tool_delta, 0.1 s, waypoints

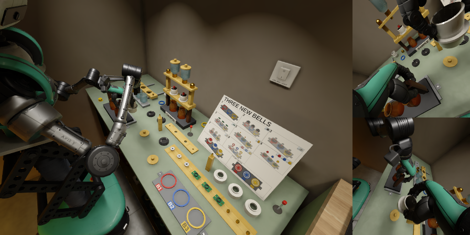R -205 441 665, 0 100 -1, -35 1 93, 37, tips 15 20 124, 24 72 126, 6 72 125, -10 43 56, -22 42 51. L -301 539 774, -2 100 1, -81 -1 -58, 17, tips 15 -29 124, 24 -62 125, 6 -61 125, -10 -42 56, -22 -42 51. Base. Camera 1443, 3 62 78, 100 -4 0

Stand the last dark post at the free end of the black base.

R500499500500500500485t501511498i499494498m500495498r500499500l500500500 L500500506500501499486t501489497i498505499m500506498r500500500l500500500 B500500500
